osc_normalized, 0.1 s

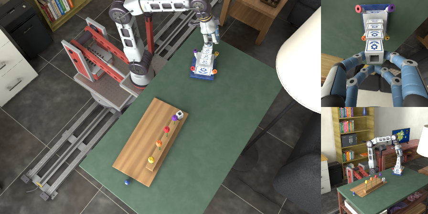R 676 153 1110, 35 15 -93, -44 90 -2, 29, tips 18 -22 146, 18 23 146, -18 5 145, -18 -5 145. Base. Camera 973 -659 2158, -26 32 -91, 81 59 -2

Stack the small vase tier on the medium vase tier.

[-0.001, 0.003, 0.000, 0.000, 0.000, 0.000, 0.78, 0.000, 0.000, 0.000, 0.000, 0.000, 0.000, 0.000, 0.000, 0.000, 0.000, 0.000, 0.000, 0.000, 0.000, 0.000]
